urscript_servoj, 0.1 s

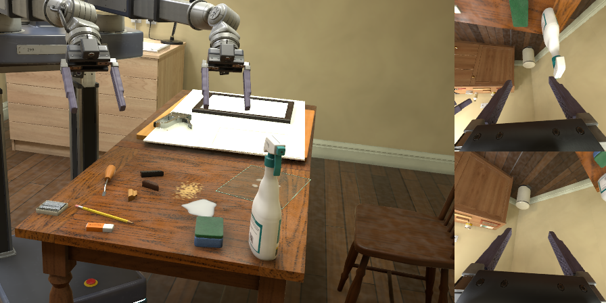R joints -3 107 83 -16 -40 21, 824 -170 1095, 77 -14 -62, 17 99 0, 80. L joints 3 112 133 29 -52 -42, 847 119 1079, 64 -35 -68, 48 87 0, 80. Torso joints 753. Camera 1750 -546 1361, -76 57 -33, 58 81 8
servoj([-0.0544, 0.107, 0.083, -0.2816, -0.6973, 0.3590]) # right
rq_move(0) # right
servoj([0.0510, 0.112, 0.133, 0.5122, -0.9014, -0.7396]) # left
rq_move(0) # left
set_torso([0.753])

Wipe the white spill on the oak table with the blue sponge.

servoj([0.0498, 0.113, 0.134, 0.5398, -0.9874, -0.8257]) # left
